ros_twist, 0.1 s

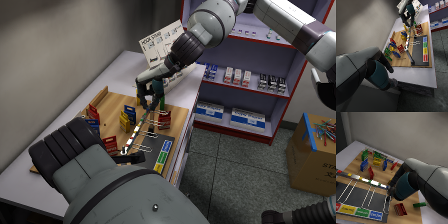R 704 -74 201, -4 12 -99, 99 -15 -6, 0, tips 22 44 153, 25 71 156, 9 56 78. L 711 332 252, 0 0 -100, -57 82 0, 11, tips 21 -36 153, 23 -81 155, 9 -54 93. Base. Camera 482 660 756, 16 -78 -60, -96 -26 8

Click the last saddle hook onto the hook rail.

right_twist: {linear: {x: -0.004, y: 0.006, z: -0.009}, angular: {x: -0.78, y: -0.02, z: -0.02}}
right_gripper: {position: 0.000}
right_thumb: {thumb_x: 0.000, thumb_y: 0.000, thumb_z: 0.000}
right_index: {index_x: 0.000, index_y: 0.000, index_z: 0.000}
right_middle: {middle_x: 0.000, middle_y: 0.000, middle_z: 0.000}
left_twist: {linear: {x: 0.000, y: 0.000, z: 0.000}, angular: {x: 0.00, y: 0.00, z: 0.00}}
left_gripper: {position: 0.012}
left_thumb: {thumb_x: 0.000, thumb_y: 0.000, thumb_z: 0.000}
left_index: {index_x: 0.000, index_y: 0.000, index_z: 0.000}
left_middle: {middle_x: 0.000, middle_y: 0.000, middle_z: 0.000}
cmd_vel: {linear: {x: 0.000, y: 0.000}, angular: {z: 0.00}}
